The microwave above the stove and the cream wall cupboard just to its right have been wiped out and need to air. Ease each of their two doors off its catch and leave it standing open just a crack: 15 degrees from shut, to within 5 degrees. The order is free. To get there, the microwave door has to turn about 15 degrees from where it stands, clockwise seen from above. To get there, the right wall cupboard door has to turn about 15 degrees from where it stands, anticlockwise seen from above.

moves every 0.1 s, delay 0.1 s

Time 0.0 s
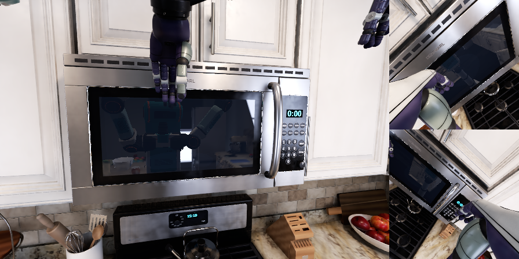C505 R587461322500600500482500598093t515490622i521603619m504605623r487605619l472601598e603476249 L492487337500600500518500402093t515510622i521397619m504395623r487394619l472399598e433480277

hold
R504506504502502501500t500504500i500497501m500496500r500496500l500498501 L499500498
R510515511505505504500t500507500i500494502m500493500r500493500l500495503 L497500497e496497495
R518525518507507507500t500510500i500491503m500490500r500490500l500493504 L495499495e494495492
R525532523510510508500t500510500i500490503m500489500r500490500l500494503 L494499493e492496492
R526535526511511510500t500511500i500489502m500489500r500489500l501493503 L493499493e490497493
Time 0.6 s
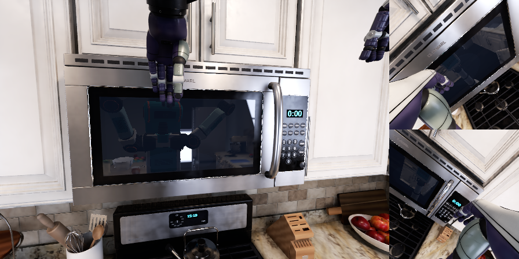C505 R592469328493599509491491599083t515499622i521596621m504597623r488596620l472596602e610482248 L490487335500600500518500402093t515510622i521397619m504395623r487394619l472399598e431479275

R524534527511511511500t500511500i500489501m500489500r500489500l501492503 L492500493
R523532527510511511500t500510500i500489501m500489500r500489500l501491503 L491500493
R522530526510510511500t500507500i500494500m500489500r500490500l500490503 L491500493
R521529525510510511500t500506500i500495500m500495500r500496500l500495501 L491499493
R521528524509510512500t500505500m500496500r500496500l500497501 L492499492
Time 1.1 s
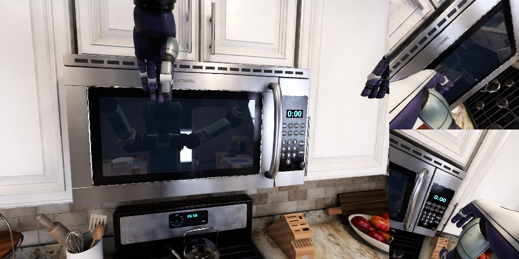C505 R605487344477592531515472595052t515513622i521581623m504579623r488580620l472583606e626505248 L485488332500600500518500402093t515510622i521397619m504395623r487394619l472399598e426478272

R520526524509510513500t500499500i500499500m500499500l500497501 L493499492
R518525524509510513500t500505499i500494500m500495499 L492499493
R516523524508510513500t500498500i500498500m500499500l500501500 L491500493
R514522525507510513500t500502500l500499500 L491500493
R513521524507510513500t500507499i500496500m500499500 L491499493e492499493
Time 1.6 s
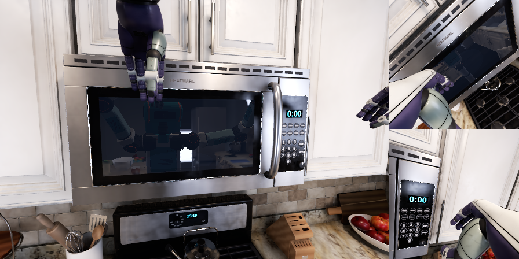C505 R615501359463577551541464584045t515517622i521576623m504576623r488578620l472580607e632530256 L481488328500600500518500402093t515510622i521397619m504395623r487394619l472399598e421479270

R511518523507510514500t500502500i500501500m500501500l500499500 L492500493e493497490
R510517523506510515500i500501500 L492500493e492497490
R508516523505510514500l500499500 L492499492e492497490
R506515523504511514500 L492499492e492498491
R503513523504511515500 L491500492e492500493
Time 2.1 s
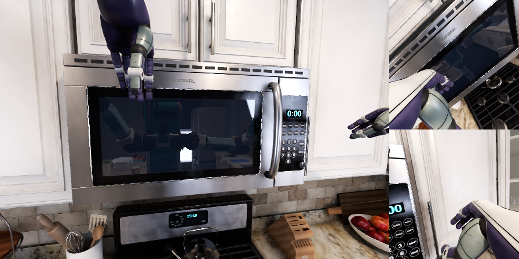C505 R620510373455559567565470570043t515519622i521577623m504577623r488578620l472579607e629550267 L476487324500600500518500402093t515510622i521397619m504395623r487394619l472399598e416478265

R501512523504511515500l501499500 L491500493
R499511523504511515500 L492499493
R497510523503511515500 L493499494
R495509523502511515500 L493500495
R493507521502510513500 L495500495
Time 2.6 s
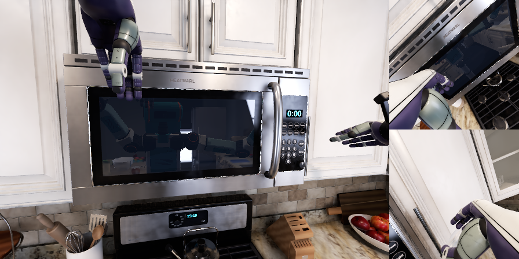C505 R620516387456541580584489552044t515518622i521577623m504577623r488578620l473577607e626555273 L472487320500600500518500402093t515510622i521397619m504395623r487394619l472399598e412478262

R492505518501508510500 L496500496
R494503511501505506500
R498501503501502503500
R500500499
R500499499500500500500
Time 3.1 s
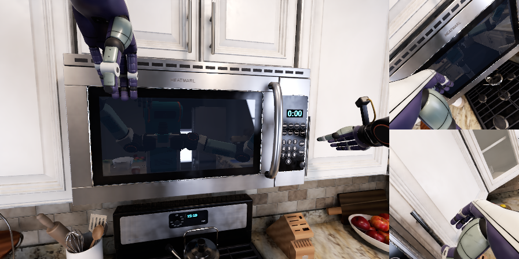C505 R618518394459534585590500543044t515518622i521577623m504577623r488578620l473577607e621559282 L471488319500600500518500402093t515510622i521397619m504395623r487394619l472399598e410479261

hold
hold
R500500499
R500500500t500502500i500497500m500498500r500497500l499492501 L500499499
R497502506t500506500i500494500m500495500r500494500l499489501
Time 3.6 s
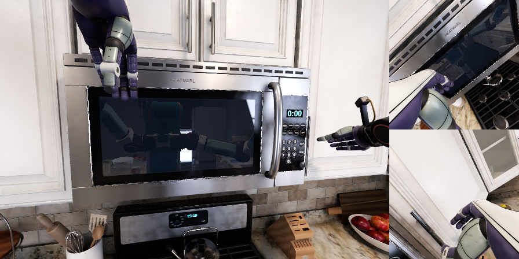C505 R617518394459534585590500543044t515518622i521577623m504577623r488577620l473577607e621559282 L471488319500600500518500402093t515510622i521397619m504395623r487394619l472399598e410479261

R493505513t500509500i500491500m500491500r500491500l500487501
R490508520t500511500i500490500m500490500r500489500l500494500
R488509521t500511500i500489499m500489500r500489500l500495500
R490507518t500510500i500494499m500490500r500494500l500496500
R494506515t500504500i500495499m500495500r500494500
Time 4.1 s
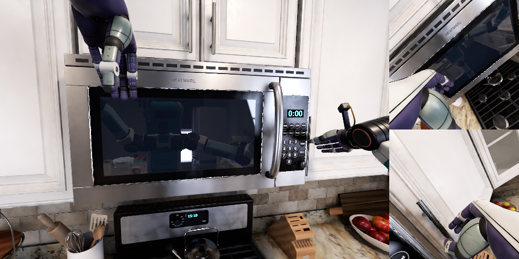C505 R613522403459534585590500543017t515532622i521563623m504564623r488563620l472563608e616561289 L471487319500600500518500402093t515510622i521397619m504395623r487394619l472399598e410479261

R497505511t500504500i500498500m500496500
R496504507t500503498i500499500m500500499r500496500l500498500
R497501503t501506497i500499500m500498499
R497499501t501509497i500496499m500495499r500498499l500498500
R497500502i499494499m500494499r500497500l500498500
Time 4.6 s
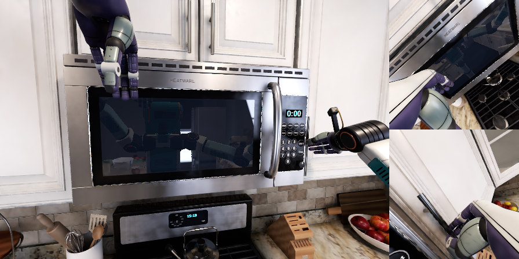C505 R611524408459534585590500543009t515537621i521562623m504561623r488558620l472559608e612562294 L471487319500600500518500402093t515510622i521397619m504395623r487394619l472399598e410479261

Rt501508498i499493499m500493498
R497500502t501509496
Rt501511496m501493497
R497500501t502512495i500494498
R498500498500499500500t502513495i500493498m501492497
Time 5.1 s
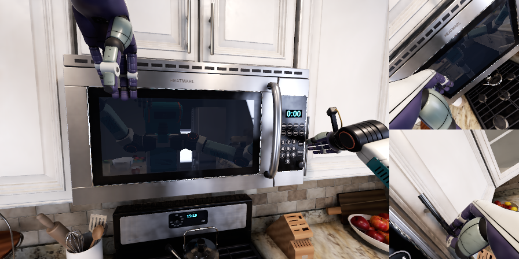C505 R611524408459534585590500543007t515538621i521560622m504560623r488555620l472558608e611562294 L471487319500600500518500402093t515510622i521397619m504395623r487394619l472399598e410479261

R499500493500498500500t502514495i500492498e508498491
R502500486500497500500t502514494i500491497m500491496 L499500499
R504500480500495500500i499489497m500490495
R507500475500494500500t501515493m500489495
R508500473500493501500i499488496
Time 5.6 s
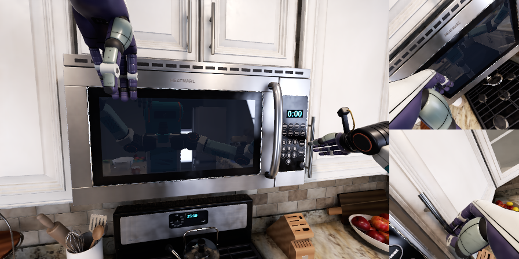C505 R613524401455534583588499548007t516539621i521561622m504561623r488555620l472558608e616562288 L471488319500600500518500402093t515510622i521397619m504395623r487394619l472399598e410479261

R509500473499493501500t502517493i500487497
R509500473499493500500
R510500473500493500500
R510500475500493500500t502515493i499489497
R508500478499494500500t501511495i499492498m501492497
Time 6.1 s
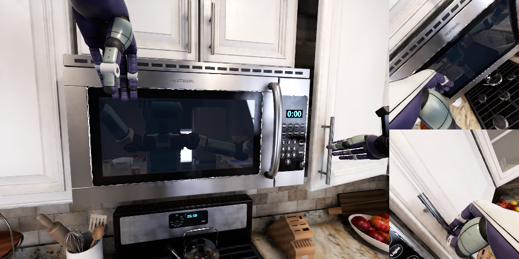C505 R619524387445534576581500559006t515539621i521560622m503560623r488555620l472558608e626560271 L471488319500600500518500402093t515510622i521397619m504395623r487394619l472399598e410479261

R506500483499495500500t500508496i499494498m501493497
R503500489500497500500t500506498i500495499
R501500493500498500500i500493498m501491496
R499500496t501512495i500489497m501489495
Rt502516493i499487496m501488495
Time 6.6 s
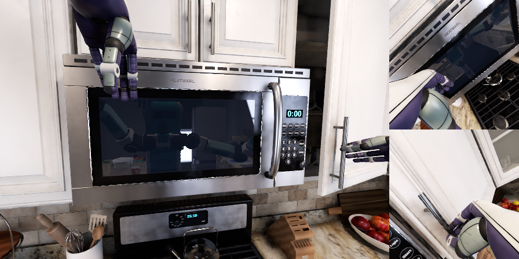C505 R622524379440534572577500564007t515539621i521561622m504561623r488555620l472558608e626564267 L471488319500600500518500402093t515510622i521397619m504395623r487394619l472399598e410479261

Rt502517492i499487496r500500499
Rt502518492i499486496m500488495
Rt501513495i499490498m500491497
R498499498t500504499i500497499m500497499r500500501
Rt500499500i500501500m501500500
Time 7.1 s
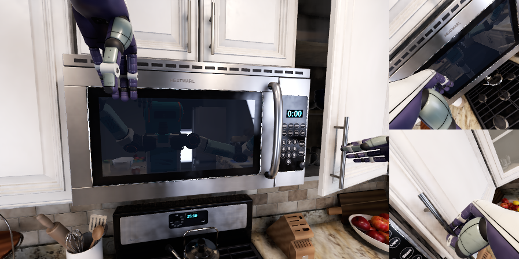C505 R622524379440534572577500564007t515539621i521561622m503561623r488555619l472558608e626564267 L471488319500600500518500402093t515510622i521397619m504395623r487394619l472399598e410479261

R499499498t500499500m501501500r500501501l500501500 L499499499
R500499497t500499500r500502500l500502500 L499499499
R500498497t500499500i500501500m500500499
R501498496t500496500i500506500m500503499r500504500l500505500
R502497496t500490501i500509500m500507499r500509500l500508500
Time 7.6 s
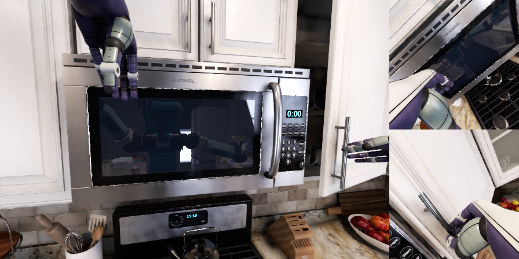C505 R622524378440534572577500564011t515538621i522564623m504564624r488557620l472559608e626565267 L471488319500600500518500402093t515510622i521397619m504395623r487394619l472399598e410479261

R503497496t500487500i500511499m500510499r500514500l500511500
R506496493t500486501i500511500m500510500r500516499l499515499 L499500500
R509493488t500488500i500509500m500508500r500510499l500513499
R511489481r500508499
R507483474499499499500i499501500l501504499
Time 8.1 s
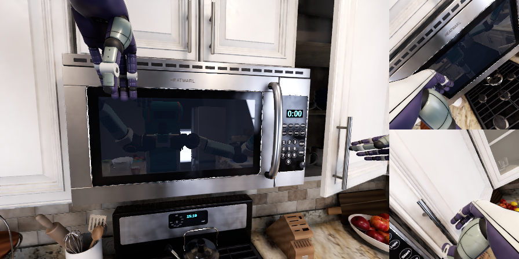C505 R626521374440534572577500564043t515520622i522579623m504577623r488575619l472578607e627565266 L471488319500600500519500402093t515510622i521397619m504395623r487394619l472399598e410479260

R494476471499498499500i499499500r500503500
R480472475499498499500i500498500
R469474483499498499500l500499500 L499500501
R462477489499498499500l500501500 L499500501
R458479493499498499500
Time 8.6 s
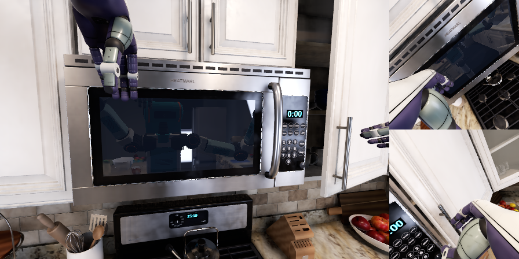C505 R617509362438536570575500566046t515518621i521579623m504578623r487579619l472579607e628562265 L471488319500600500518500402093t515510622i521397619m504395623r487394619l472399598e410479261

R457481495499498499500l500501500
R455484499499498499500
R454488504499498499500
R455492508
R456495511499499500500
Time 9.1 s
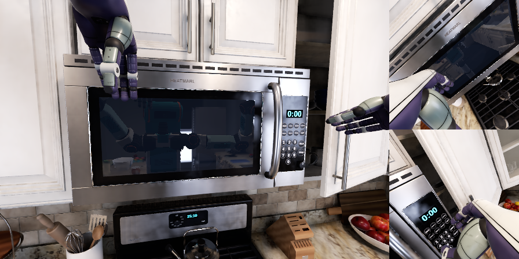C505 R592500361437539567573500568046t515518621i521578623m504578623r487579619l472581607e631544262 L471488319500600500518500402093t515510622i521397619m504395623r487394619l472399598e410479261

R457499515499499500500e494443492
R460504519500498499500
R465509522
R473510522500499500500
R480510518
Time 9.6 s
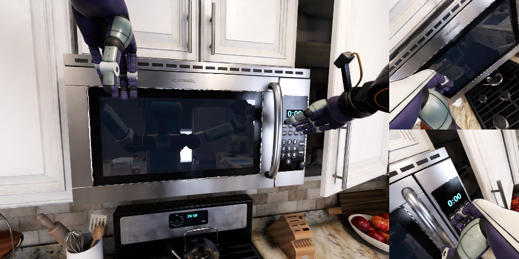C505 R570502371436541565571500570046t515518621i521578623m504578623r487579619l472581607e628515259 L471487319500600500518500402093t515510622i521397619m504395623r487394619l472399598e410479261

R486508513
R491505509
R494503506
R497501503
hold
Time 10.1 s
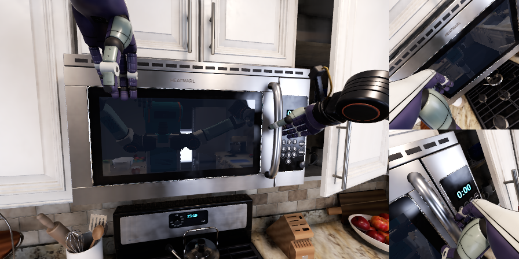C505 R564506377436541565571500570046t515518621i521578623m504578623r487579619l472581607e623506263 L471487319500600500518500402093t515510622i521397619m504395623r487394619l472399598e410479261

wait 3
Rt500501500i500498500m500498500r500498500l500501500
Rt500505500i500494500m500495500r500495500l500498501
Rt500508500i500491500m500491500r500492500l500494501
Rt500510500i500490500m500490500r500490500l500491501
Rt500510501i500489500m500489500r500489500l500489501
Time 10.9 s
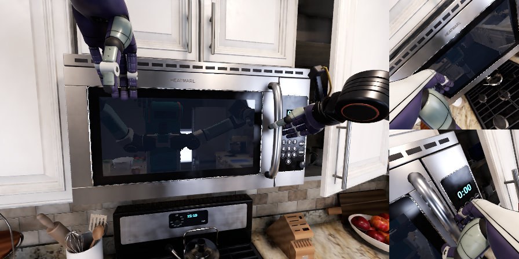C505 R564506377436541565571500570036t515522622i521573623m504573623r487574619l472579607e623506264 L471487319500600500518500402093t515510622i521397619m504395623r487394619l472399598e410479261

Rt500509501i500491500m500501500r500489500l500489500
Rt500504500i500498499m500499499r500499500l500491500
Rt501505497i499495499m500497499r500498499
Rt502517492i499488497m500492498r501495498
Rt503527485i499479493m500489496
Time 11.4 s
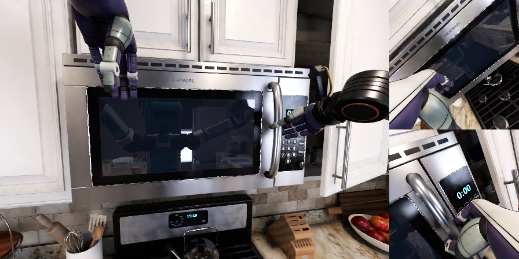C505 R564506377436541565571500570020t515532622i521567623m504567623r487567620l472564608e623506263 L471487319500600500518500402093t515510622i521397619m504395623r487394619l472399598e410479261

R498500497
R499499493t503528486i499480494m500488496r500494498l501498500
R499499487500501500500i499482495l501497500
R500499479i499481495
R500499471500501500500i499480494
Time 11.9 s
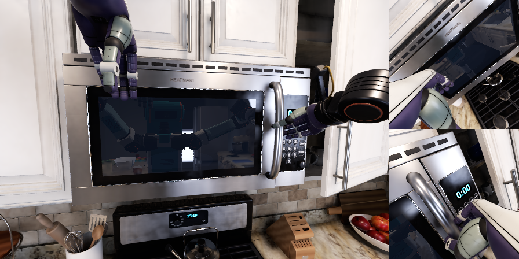C505 R564506376437541566572500570016t516534620i521564623m504565623r487565619l473562608e624507262 L471488319500600500518500402093t515510622i521397619m504395623r487394619l472399598e410479260

R499499465500502500500
R498499463500503500500r501496499
R497499464500503500500 L499500500
R496499465499502500500
R495499464499502500500t502530485i499483495m501491497
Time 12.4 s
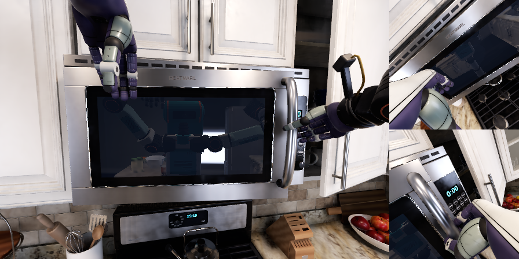C505 R565506359440540569575500566015t516532621i521562623m504563622r488564619l473560608e629520257 L471487319500600500518500402093t515510622i521397619m504395623r487394619l472399598e410479261

R494499464500502500500
R494500469500502499500
R495500476
R495500484t501529486i501485495m500493497r500498500
R496500490500500500500
